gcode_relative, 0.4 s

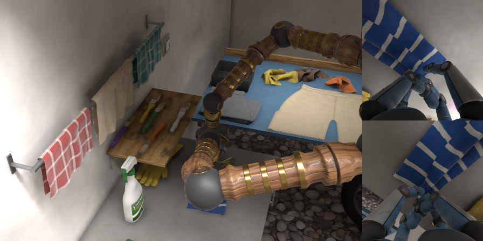R 636 -205 947, 0 1 -100, 99 10 0, 0, tips 0 -6 176, -27 0 110, 0 13 179, 15 0 140. L 580 36 947, -1 0 -100, -100 -10 1, 25, tips 0 15 175, -27 0 110, 0 -30 179, 12 0 140. Base. Camera 279 1205 2206, 27 -76 -59, -95 -32 -1

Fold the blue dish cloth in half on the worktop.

T1 G91 G1 X0.0 Y0.0 Z0.0 A0.0 B0.0 C0.0 S16.7
T1 M100 (thumb) 0.0 -16.5 5.9
T1 M100 (middle) 0.0 13.2 4.6
T2 G91 G1 X0.0 Y0.0 Z0.0 A0.0 B0.0 C0.0 S35.1
T2 M100 (middle) 0.0 -8.5 -0.3
